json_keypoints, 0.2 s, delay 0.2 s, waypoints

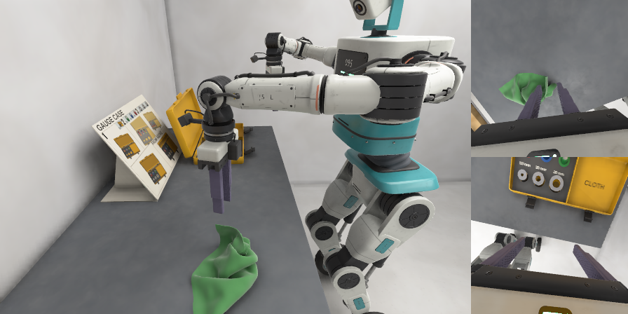R 330 -299 199, 0 0 -100, 0 -100 0, 128. L 562 325 130, 1 0 -100, -36 -93 -1, 40. Base. Camera 546 845 497, -3 -90 -43, -100 5 -3
{"right": {"points": [329.6, -299.2, 319.0, 329.6, -225.2, 199.0, 329.6, -373.2, 199.0]}, "left": {"points": [560.3, 324.7, 249.9, 550.8, 297.2, 129.7, 572.4, 353.2, 130.1]}, "base": [0.0, 0.0, 0.000]}

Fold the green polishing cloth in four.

{"right": {"points": [329.4, -300.3, 319.1, 329.3, -226.2, 199.1, 329.3, -374.2, 199.1]}, "left": {"points": [564.6, 330.1, 242.2, 552.8, 303.0, 122.1, 577.8, 357.6, 122.3]}}
